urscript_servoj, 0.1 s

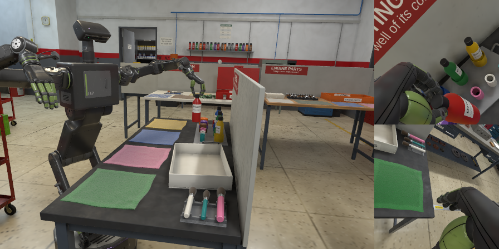R joints 66 95 -37 124 -91 81 -148, 369 -386 303, 0 0 -100, 100 0 0, 96, tips 15 -12 123, 21 106 124, 4 106 125, -13 107 122, -28 104 102. L joints 51 102 -39 111 80 -67 37, 399 512 256, 1 0 -100, -93 -36 -1, 18, tips 15 -30 124, 20 -64 125, 4 -62 125, -12 -56 122, -28 -58 110. Torso joints 441. Base. Camera 1338 -788 481, -59 76 -25, 78 62 4
servoj([1.1578, 1.6601, -0.6478, 2.1705, -1.5813, 1.4158, -2.5901]) # right
rq_move(0) # right
set_thumb([0.015, -0.012, 0.123]) # right
set_index([0.021, 0.106, 0.124]) # right
set_middle([0.004, 0.106, 0.125]) # right
set_ring([-0.013, 0.107, 0.122]) # right
set_little([-0.028, 0.104, 0.102]) # right
servoj([0.8828, 1.7812, -0.6864, 1.9291, 1.3939, -1.1760, 0.6472]) # left
rq_move(208) # left
set_thumb([0.015, -0.030, 0.124]) # left
set_index([0.020, -0.064, 0.125]) # left
set_middle([0.004, -0.062, 0.125]) # left
set_ring([-0.012, -0.056, 0.122]) # left
set_little([-0.028, -0.058, 0.110]) # left
set_torso([0.441])
set_base([0.000, 0.000, 0.0000])

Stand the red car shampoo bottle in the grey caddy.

servoj([1.1560, 1.6637, -0.6507, 2.1725, -1.5821, 1.4104, -2.5901]) # right
servoj([0.9259, 1.8547, -0.7810, 1.8559, 1.4493, -1.1104, 0.5705]) # left
rq_move(247) # left
set_thumb([0.017, -0.054, 0.116]) # left
set_index([0.020, -0.048, 0.120]) # left
set_middle([0.005, -0.054, 0.122]) # left
set_ring([-0.012, -0.057, 0.122]) # left
set_torso([0.442])
set_base([0.000, 0.000, 0.0002])
